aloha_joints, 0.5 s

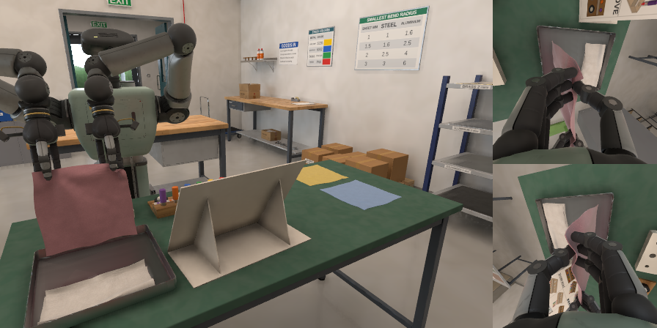R joints 143 47 -115 131 -72 14 -13, 480 -200 270, 37 4 -93, -92 -9 -38, 0, tips 0 -7 143, 23 3 144, 0 10 147, -23 4 144. L joints 139 4 -105 112 -69 20 23, 462 -40 267, 37 3 -93, 92 8 37, 0, tips 0 6 142, 23 -6 145, 0 -12 146, -23 -6 145. Torso joints 683. Base. Camera 1399 -41 537, -87 40 -30, 42 91 0
[2.419, 0.061, -1.834, 1.957, -1.211, 0.352, 0.401, 0.00, 0.000, 0.006, 0.142, 0.023, -0.006, 0.145, 0.000, -0.012, 0.146, -0.023, -0.006, 0.145, 2.492, 0.813, -2.015, 2.285, -1.263, 0.250, -0.233, 0.00, 0.000, -0.007, 0.143, 0.023, 0.003, 0.144, 0.000, 0.010, 0.147, -0.023, 0.004, 0.144, 0.683, 0.000, 0.000, 0.000]

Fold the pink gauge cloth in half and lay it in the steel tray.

[2.377, 0.042, -1.859, 1.975, -1.199, 0.293, 0.426, 0.00, 0.000, 0.003, 0.141, 0.023, -0.007, 0.145, 0.000, -0.007, 0.144, -0.023, -0.006, 0.145, 2.454, 0.814, -2.055, 2.313, -1.222, 0.169, -0.214, 0.00, 0.000, -0.001, 0.141, 0.023, 0.004, 0.145, 0.000, 0.003, 0.144, -0.023, 0.004, 0.144, 0.683, 0.000, 0.000, 0.000]
